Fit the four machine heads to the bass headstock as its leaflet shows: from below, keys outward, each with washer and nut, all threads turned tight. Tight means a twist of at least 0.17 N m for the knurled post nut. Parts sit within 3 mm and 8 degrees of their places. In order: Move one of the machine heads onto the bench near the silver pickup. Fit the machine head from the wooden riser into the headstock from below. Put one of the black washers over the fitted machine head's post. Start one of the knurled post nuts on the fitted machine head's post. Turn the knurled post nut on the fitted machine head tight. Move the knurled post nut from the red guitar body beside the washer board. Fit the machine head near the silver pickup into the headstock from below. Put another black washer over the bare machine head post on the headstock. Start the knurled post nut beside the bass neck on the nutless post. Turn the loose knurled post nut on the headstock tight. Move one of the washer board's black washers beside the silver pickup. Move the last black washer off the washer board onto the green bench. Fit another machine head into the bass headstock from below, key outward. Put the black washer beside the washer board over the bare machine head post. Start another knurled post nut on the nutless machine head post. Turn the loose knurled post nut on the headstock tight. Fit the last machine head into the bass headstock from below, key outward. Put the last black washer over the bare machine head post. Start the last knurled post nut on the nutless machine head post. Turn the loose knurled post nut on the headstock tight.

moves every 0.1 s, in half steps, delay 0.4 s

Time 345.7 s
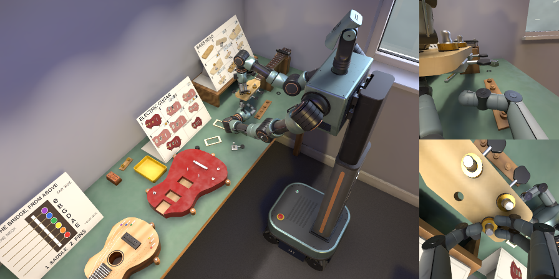C548 R525840648501600500512500401017t500481629i512515630m488515630e592801610 L545854633568505573572509431057t500472606i512396628m488400631e551811539

R501498498502600501500t500512494i500490495m500489495
R501498498500598500500t500513493i500489494m500489494
R503498499500600500500
R503498499502592501500t500512494i500490495
R503498499502560501500
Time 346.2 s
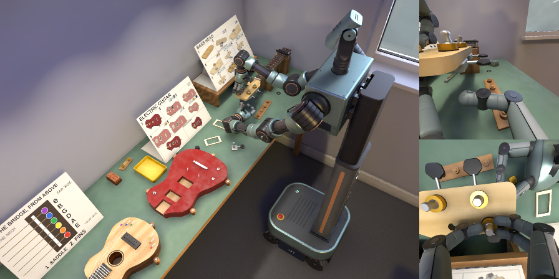C548 R526840648501600500429501429016t500483629i512515630m488515631e592801610 L545854633569505573572509431057t500472606i512396628m488400631e551811539

hold
Rt500511494m500490495
Ri500491495
Rt500508496i500493497m500493496
Rt500503499i500497499m500497499
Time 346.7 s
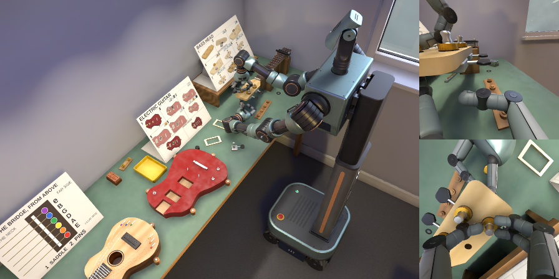C548 R525840648501600500400501493016t500483629i512515630m488515631e593801610 L545854633569505573572509431057t500472606i512396628m488400631e551811539

R503496499500494500500t500499500i500501500m500501500
R503498499500454500500t500498500i500502500m500502500
R501498498500410500500t500496500i500504500m500504500
R501498498500388500500t500496500i500504500m500505500
R501496496500384500500
R503496497500386500500t500499500i500502500
R503498497498386499500
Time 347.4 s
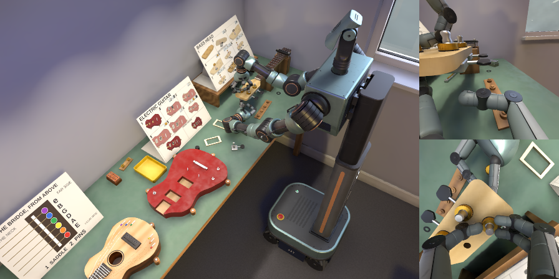C548 R525839648501600500402501480018t500481629i512516631m488516631e593801610 L545854633569505573572509431057t500472606i512396628m488400631e551811539

R503498499498386499500i500501500
R503496499500384500500
R503496499500412500500
R503496497500458500500
hold
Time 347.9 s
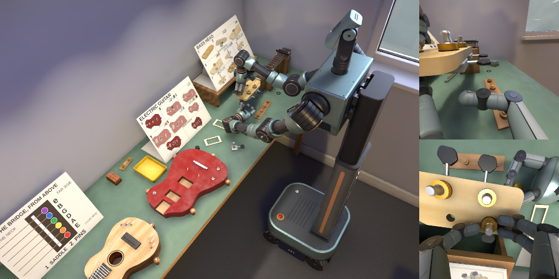C548 R525840648501600500467500406026t500478629i512520631m488521631e593801610 L545854633569505573572509431057t500472606i512396628m488400631e551811539

R501498496
Rt500501500i500499500m500499500
R503498499500498500500t500505500i500495500m500495500
R503498499500494500500
R503498499499494502500t500504500i500495500m500495500
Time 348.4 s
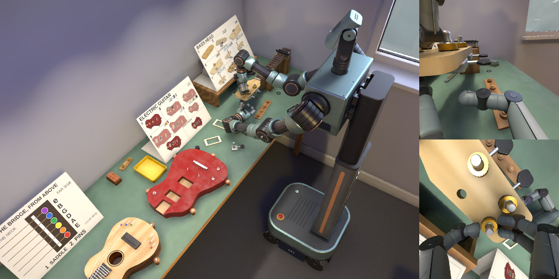C548 R526839648501600500527500404026t500478629i512521631m488521631e592801610 L545854633569505573572509431057t500472606i512396628m488400631e551811539

Rt500498500i500499500m500499500
R503500497500526500500t500504497i500496497m500495497
R503500497503570499500t500511494i500491495m500491495
R503498497502600501500t500515491i500489493m500488493
R503496499500608500500t500513492i500489494
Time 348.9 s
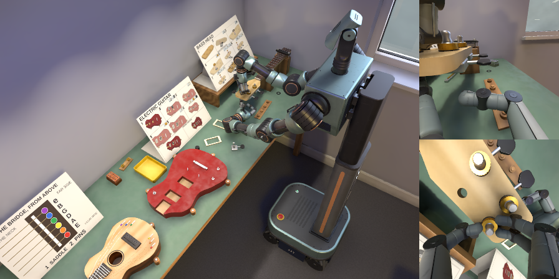C548 R525840648500600500530500405018t500482629i512516631m488517631e593801610 L545854633569505573572509431057t500472606i512396628m488400631e551811539

R503498499500610500500t500514492i500487494m500487494
R501496498502610501500i500488494
R501498498502612501500t500513493
R503498499500608500500i500489494m500488494
R503498499500582500500t500512494i500490495m500489495
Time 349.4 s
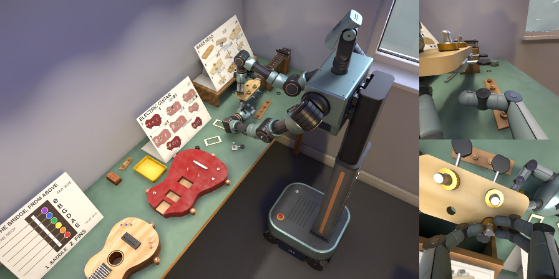C548 R525840648501600500468500405015t500483628i512515630m488516630e593802610 L545854633569505573572509431057t500472606i512396628m488400631e551811539

R503498499500542500500t500510495i500491496m500491495
Rt500508496i500493497m500492496
Rt500507497m500493497
Ri500494497
Rt500503499i500497499m500497499
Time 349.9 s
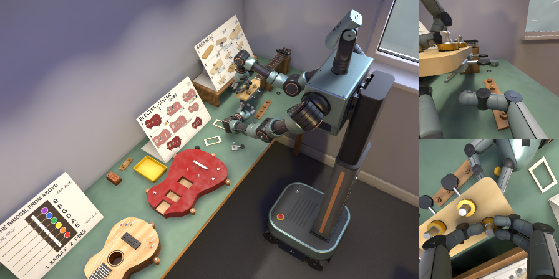C548 R525840648501600500405501468015t500483629i512515630m488515631e593801610 L545854633569505573572509431057t500472606i512396628m488400631e551811539

R503496499t500499500i500501500m500501500
R503496499500472500500t500498500i500502500m500502500
R501498498500430500500t500497500i500503500m500503500
R501498498500404500500t500496500i500504500m500504500
R503498497500394500500
R503496497500392500500i500503500m500503500
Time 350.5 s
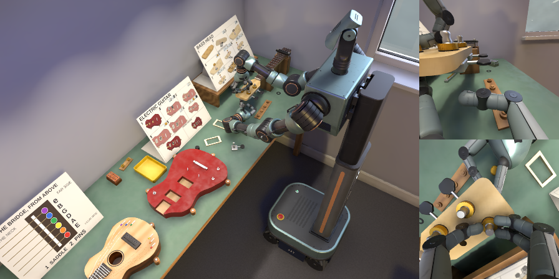C548 R526840648501600500404501471017t500482629i512515631m488516631e593801610 L545854633569505573572509431057t500472606i512396628m488400631e551811539

R503496497500392500500
R501496498500392500500
R501498496500392500500
R503498497500418500500
R503498497500462500500
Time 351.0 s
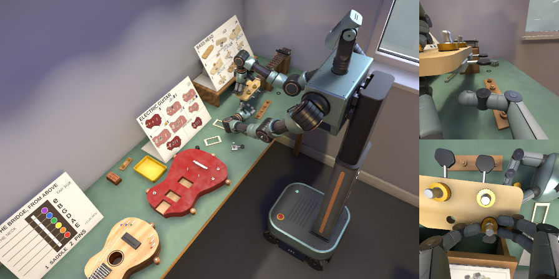C548 R525840648501600500462500407026t500478629i512520631m488521631e593801610 L545854633569505573572509431057t500472606i512396628m488400631e551811539

R503496499
hold
Rt500502501i500499500m500499500
R503498499500498500500t500506501i500495500m500494500
R503498499500494500500t500506500
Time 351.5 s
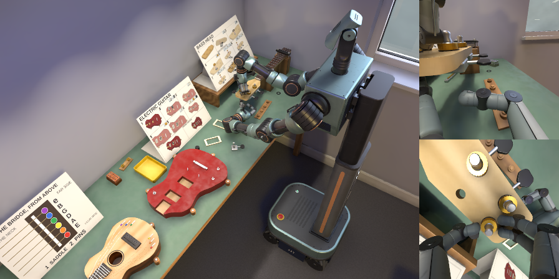C548 R525840648501600500527500404026t500478629i512521631m488521631e593802610 L545854633569505573572509431057t500472606i512396628m488400631e551811539

R503498497499494502500i500495500m500494500
Rt500499499i500500499m500499499
R503498497500526500500t500505497i500496498m500495497
R501498496500570500500t500511493i500491495m500491494
R501498498500600500500t500515491i500489494m500488493
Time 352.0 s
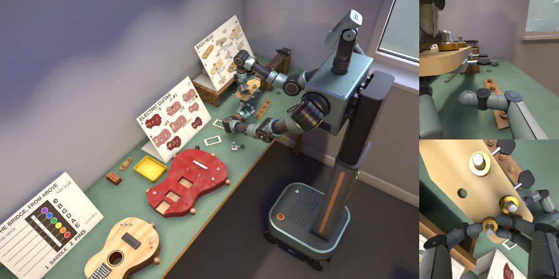C548 R525840648501600500530500405018t500482630i512517631m488517631e592801610 L545854633569505573572509431057t500472606i512396628m488400631e551811539

R503498497502608501500t500512493i500491495m500490495
R503498497502610501500t500511494i500491496m500490496
R501498498500610500500t500510495m500491496
R503498499500610500500i500492497
R503498499500608500500
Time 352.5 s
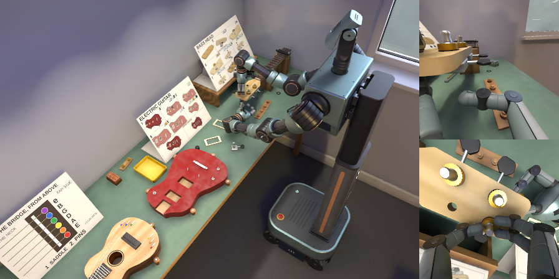C548 R525840648500600500479500402015t500483629i512515630m488515630e593802610 L545854633568505573572509431057t500472606i512396628m488400631e551811539

R501498498500584500500i500491496
R500498500500542500500t500511494m500490495
Rm500489495
hold
Rt500510495i500493496m500490496
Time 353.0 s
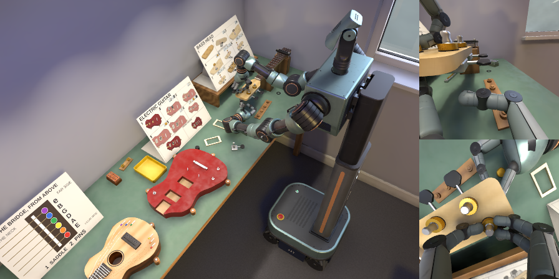C548 R526840647500600500407500463016t500483629i512514630m488516631e593802610 L545854633569505573572509431057t500472606i512396628m488400631e551811539

R502498501t500505498i500497498m500495498
R502496501t500499500i500501500m500500501
R502496501502472501500t500498500i500502500m500502500
R500498500502426501500t500497500i500503500m500503500
R500498500500394500500t500496500i500504500m500504500
R503498499500384500500m500504500
R503496499500384500500
R503496497500384500500i500503500m500501499
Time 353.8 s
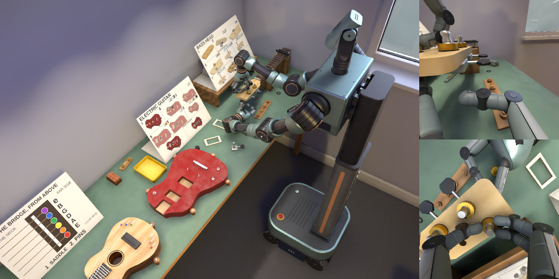C548 R526839648500600500406500466018t500481629i512515630m488517632e593802610 L545854633569505573572509431057t500472606i512396628m488400631e551811539

R503496497500412500500
R503498497500460500500
Rt500501500
hold
Rt500502500i500499500m500499500
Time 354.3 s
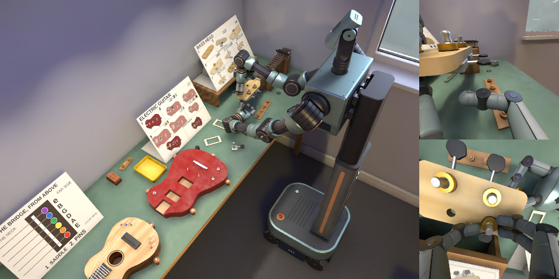C548 R525839648500600500480500402026t500477629i512519631m488521631e593801610 L545854633569505573572509431057t500472606i512396628m488400631e551811539

R503496499500498500500t500505500i500495500m500495500
R503496499500494500500
R503498499500494500500t500504500i500495500m500495500
Rt500498500i500495500m500495500
R501500496502526501500i500495500m500500499
R501500496502568501500t500502499i500498499m500497499
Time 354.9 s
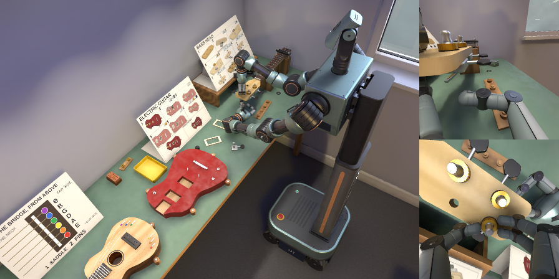C548 R525839648500600500499500400023t500480629i512519631m488520631e593801610 L545854633569505573572509431057t500472606i512396628m488400631e551811539

R503498499500598500500t500510495i500495496m500493496
R502498501500606500500t500516491i500491494m500489494
R500498500500608500500t500515491i500489493m500487493
R498496499502606501500t500515492i500489494m500484493
R496496501502580501500t500515492m500483492
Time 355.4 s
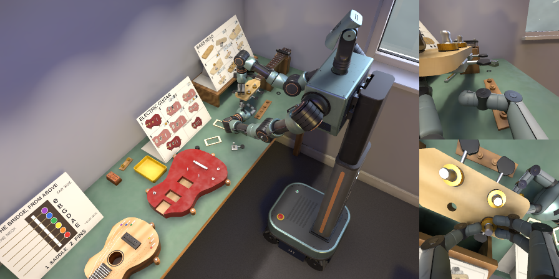C548 R525840648500600500479500402018t500480629i512514631m488516630e593802609 L545854633569505573572509431057t500472606i512396628m488400631e551811539

R497496503502540501500t500515491m500482491 Li500498498
Ri500493496
hold
Rt500515492m500483492
Rt500507496i500497498m500491496
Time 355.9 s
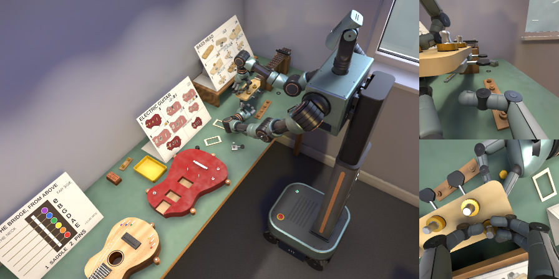C548 R526840647501600500411501455013t500483629i512509629m488518631e593802609 L545854633569505572572508431057t500472606i512396628m488400631e551811539

Rt500500499i500500499m500499500
Rt500498500i500502500m500502500
Rt500497500i500504500m500503500
Rt500496500i500505500m500504500
Rt500494500i500513501m500506499 Li500498498
Rt500496501i500515502m500503500
Ri500516503m500501500
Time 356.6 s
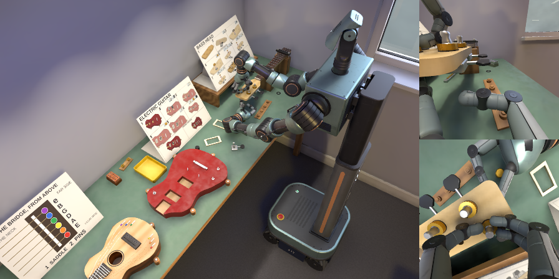C548 R526840647501600500408501460015t500482629i512509629m488518631e593802609 L545854633569505572572508431057t500472606i512396628m488400631e550811539

Ri500506502
Ri500500501
R503490497499500504500i500497500 L503498499
R503478499498500508500 L501506498
R504468499494500513500 L498508493
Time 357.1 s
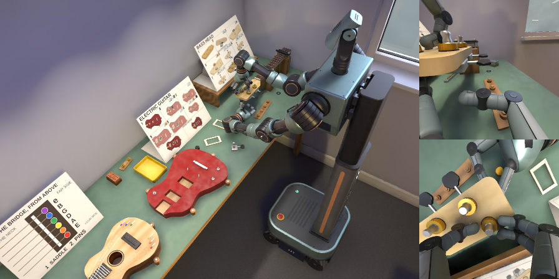C548 R525840648501600500408501460030t500476629i512523630m488523631e592801610 L545854633569505573572509431057t500472606i512396628m488400631e551811539

R504462499491498520500 L496508486
R506466502491502520500 L492504474i500501500
R507474504495510515500 L484498459i500503503
R509482511497518510500 L481496450i500505504
R510486516498526506500 L479494449
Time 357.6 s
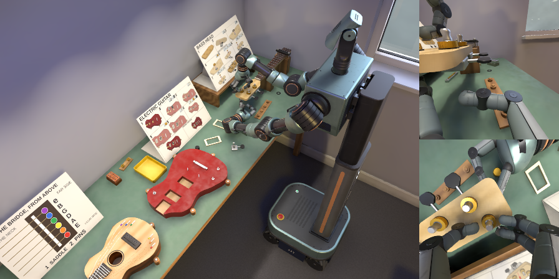C548 R525836648495600498408495460030t500476630i512523631m488523631e594802610 L544855633568505573572511432058t500472606i512395627m488400631e549810540

R515484524500540506500 L479490455
R523478533499554508500 L478486465i500501501
R529474539498564512500 L481476481499500504500
R531470540498566514500 L480464496500500506500
R529472533498560514500 L480448508499500510500
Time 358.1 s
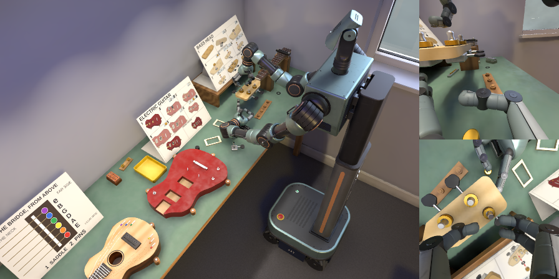C548 R527830650482598495406481471030t500476630i512523631m488523631e598806613 L540856623568506573572511432055t500472606i512399630m488400631e551815532

R524476524497548510500 L477436513498500512500
R518482516498534508500 L476432515499498510500
R511488510498524506500 L479438512499496510500
R507492504499514504500 L487450506499496508500
L493468502501498504500
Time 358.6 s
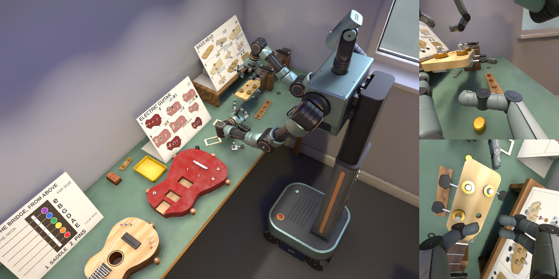C548 R533824660472596506407471524030t500476630i512523631m488523631e604810616 L533849619568509573572514432055t500472606i512400631m488400631e552817528

L497480501
hold
hold
hold
R503498499 B498500504
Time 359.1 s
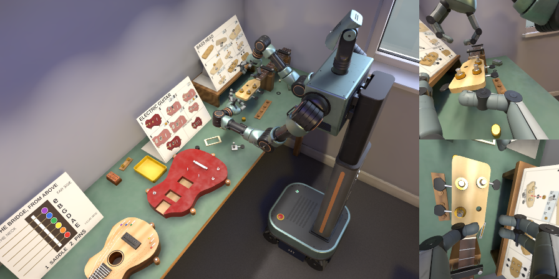C548 R536821663469595510415468542030t500476630i512523631m488523631e606811617 L529835622565515574572519433055t500472606i512400631m488400631e552817528

B491502515
B482504530
R504494493502500501500 B472505544
B464506556
B459507566
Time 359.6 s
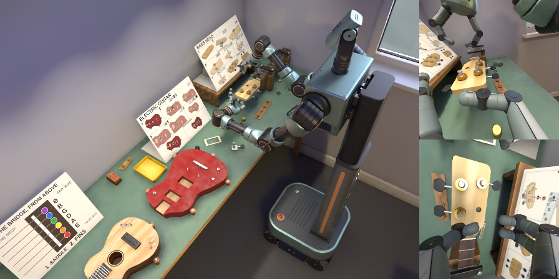C548 R535821662469595510415468541030t500476630i512523631m488523631e606811617 L528834622565515575572519434055t500472606i512400631m488400631e552817528

B456507572
L500498500 B455507574
B455507573
B458507569
R502498501 B463506561
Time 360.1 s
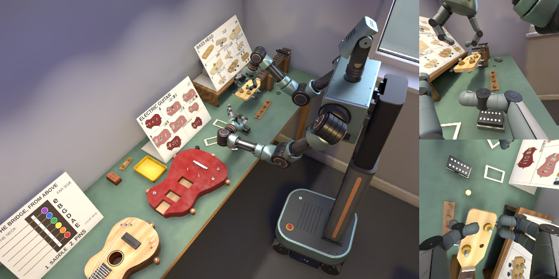C548 R525821629468595505408468524030t500476630i512523631m488523631e604811601 L526834588549515586584519449055t500472606i512400631m488400631e565817504

B470505550
B478504536
B487502522
hold
hold
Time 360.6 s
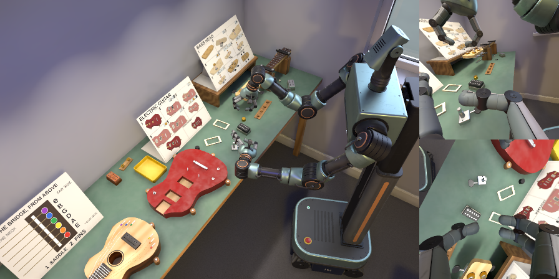C548 R522821585468595497405468500030t500476630i512523631m488523631e604811577 L533834545526515595594519471055t500472606i512400631m488400631e592817473

hold
hold
L507496498499500502500
hold
hold
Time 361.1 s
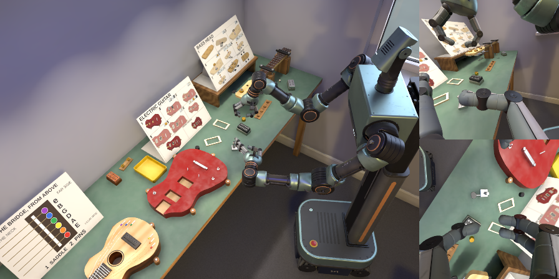C548 R522821576468595495405468495030t500476630i512523631m488523631e606811570 L535834537521515597595519476055t500472606i512400631m488400631e601817466

hold
hold
hold
R501506498497510497500t500498500i500502500m500502500
R497516497494522494500t500494500i500506500m500506500
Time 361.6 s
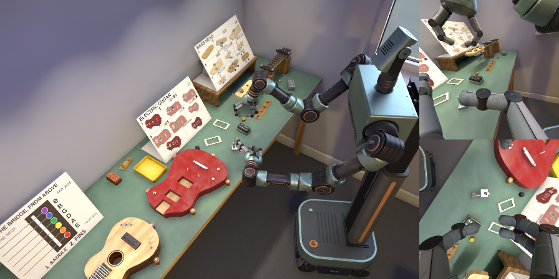C548 R522821576468595495406468495030t500476630i512523631m488523631e606811570 L535834537521516597595519476055t500472606i512400631m488400631e601817466

R494528494490538491500t500495500
R490538492487550489500
R489552490484564484500
R491560489483574482500
R494564486485580481500
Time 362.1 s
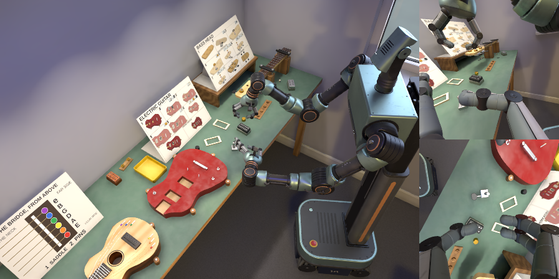C548 R521824576470595495405471506037t500472630i512526631m488526631e605811570 L535834537521516597595519476055t500472606i512400631m488400631e601817466

R498564487489580482500
R501564484491580482500
R506564483493578483500
R507558485496572486500
R509550486498564487500
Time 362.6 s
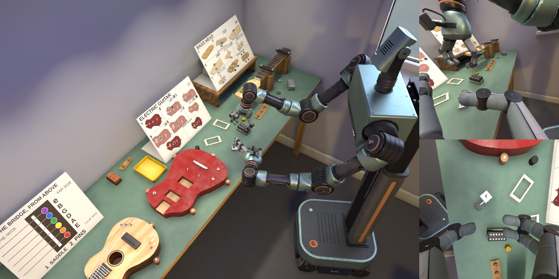C548 R519839573483599497425490566041t500471630i512528631m488529631e604809568 L535834537521516597595519476055t500472606i512400631m488400631e601817466

R510540489499554489500
R509532490501542492500
R507522492501528496500
R506512494501518498500
R505504497501510498500
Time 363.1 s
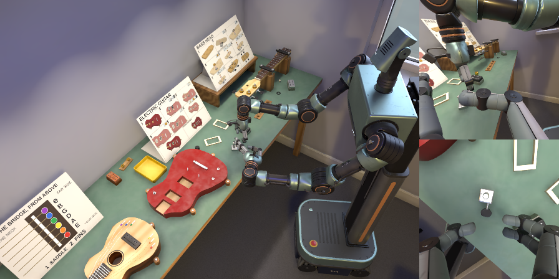C548 R520855569497600499480500598041t500471630i512528631m488529631e602807566 L535834537521516597595519476055t500472606i512400631m488400631e601817466

hold
R502498501
hold
hold
hold
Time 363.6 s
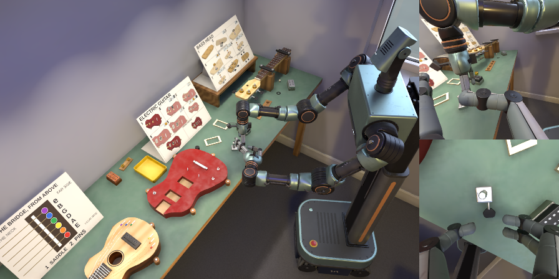C548 R521860568500600500500500600041t500471630i512528631m488529631e601806565 L535834537521516597595519476055t500472606i512400631m488400631e601817466

hold
R504514499
R504532499500498500500
R504546499
R503548499499498502500
R504544499
R504534499
R502524501
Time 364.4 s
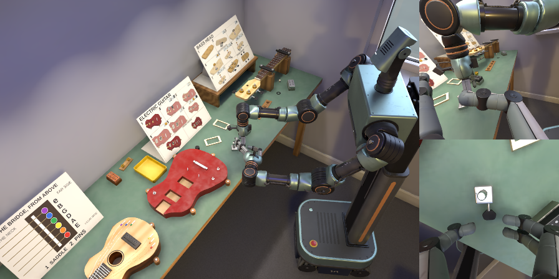C548 R522865568500600500499500600041t500471630i512529631m488529631e601807565 L535834537521516597595519476055t500472606i512400631m488400631e601817466

R500516500
hold
R503500499
hold
hold
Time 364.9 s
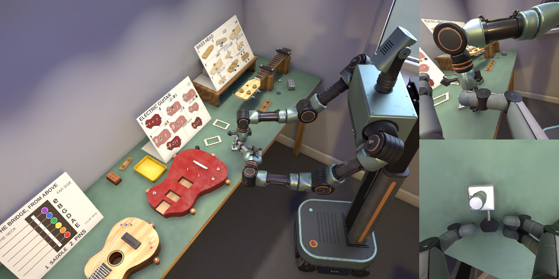C548 R522875568500600500498500600041t500471630i512529631m488529631e601807566 L535834537521516597595519476055t500472606i512400631m488400631e601817466

Rt500511500i500492500m500492500
Rt500514500i500488500m500488500
Ri500488500m500488500
Rt500500498i500499499m500499499
Rt500504495i500496496m500496496
Rt500511492i500492494m500491494
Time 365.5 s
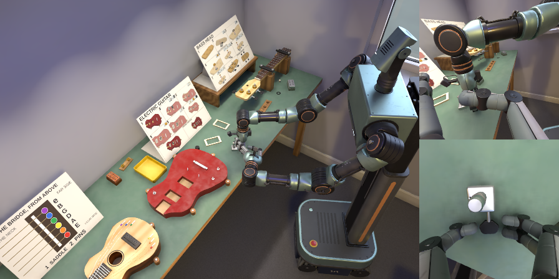C548 R522875568500600500498500600032t500476630i512525631m488525631e601807566 L535834537521516597595519476055t500472606i512400631m488400631e601817466

R502498501t500512493i500491495m500490495
Rt500513494i500489496m500488496
R502492501 L506494496501500504500
R502484501i500489496 L510486489500500513500
R503470499m500488495 L517480480498500518500
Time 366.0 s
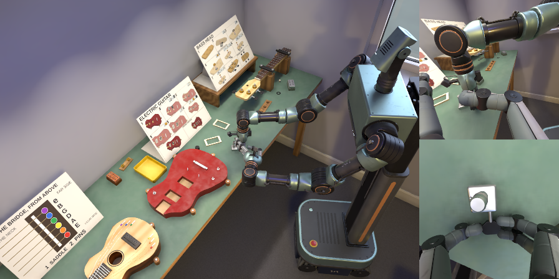C548 R522875567500600500498500600020t500482627i512519629m488520629e601807566 L535834537521516597595519476055t500472606i512400631m488400631e601817466

R503454499i500488495 L521474475498502525500
R500446500500494500500 L520476477499502523500
R498450499500480500500 L516482484499500516500
R494454500499462497500 L509490490499500508500
R491460503499444496500 L505494497
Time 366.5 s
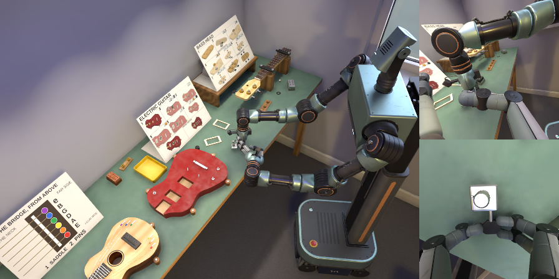C548 R522871568500600500498500600020t500482628i512518629m488519629e602807566 L537832534519518596593529476055t500472606i512400631m488400631e604819465

R488464505499430496500
R488462505497420497500
R489458503495416496500
R489456503495412496500 L503498499499500502500
R489456503495414496500
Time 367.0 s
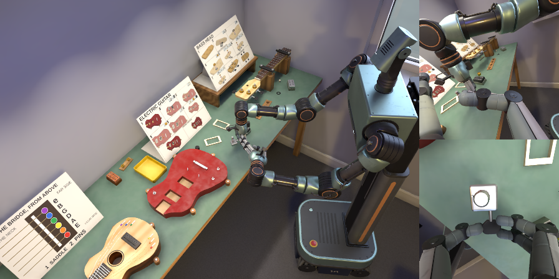C548 R520860568502600500466501594019t500482628i512518630m488519629e599805565 L540829531518521596589538475055t500472606i512400631m488400631e608821463

R491456503495416496500
R491454503492414498500
R492454504492414498500
R494454504492414498500
R494454504490416497500
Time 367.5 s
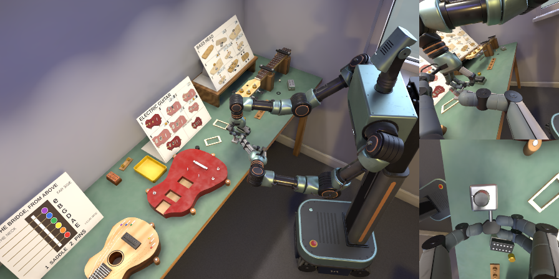C548 R516849569506600499410506543019t500482628i512518630m488519629e593798567 L540829531518521596589538475055t500472606i512400631m488400631e608821463

R494454504490416497500
R495452503490416497500
R497454501490420497500
R499456504490426497500
R501464503490438497500
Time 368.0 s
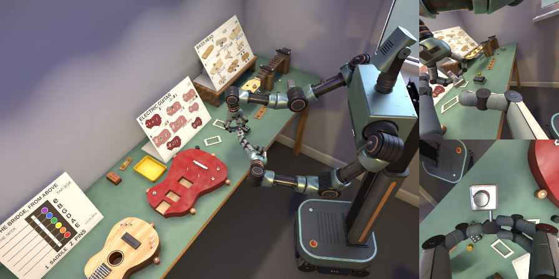C548 R514837570511599498406509466019t500482628i512518630m488519629e588790569 L540829531518521596589538475055t500472606i512400631m488400631e608821463

R501468503492448499500
R502478501494462500500
R502484501496476499500
R504490501498486499500
hold
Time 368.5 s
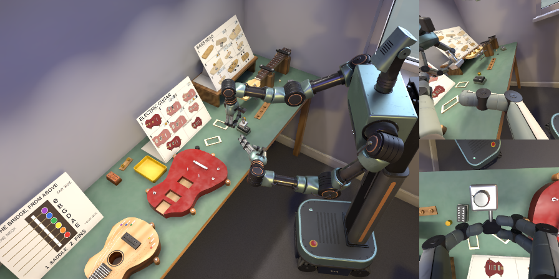C548 R512827570515599497447506415019t500482628i512518630m488519629e583781570 L540829531518521596589538475055t500472606i512400631m488400631e608821463

Rt500512495i500488494
hold
hold
B501497498
B503489493
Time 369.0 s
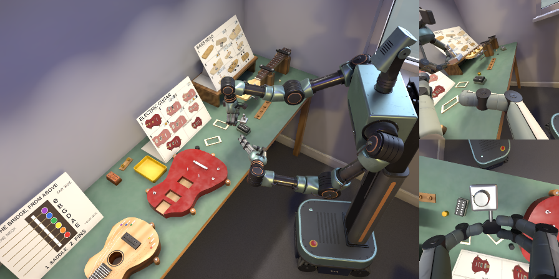C548 R512824571515599497462503408019t500482628i512518630m488519629e582779570 L540829531518521596589538475055t500472606i512400631m488400631e608821463

B506476486
R502498507498500499500 B509463479
B512453473
R503500511i500489494m500490496 L503498511 B514444468
B515440465
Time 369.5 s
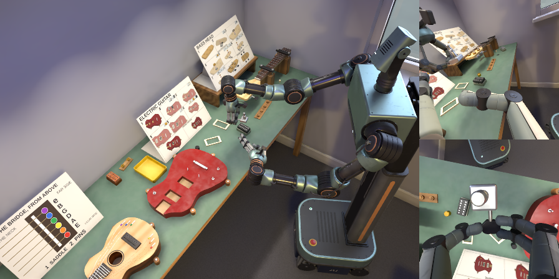C548 R513824574515599498461504408020t500481629i512518630m488518629e583779573 L540828535519520596589539474055t500472606i512400631m488400631e608821465

B515436462
B515439464
B514442465
B513447468
B511455474
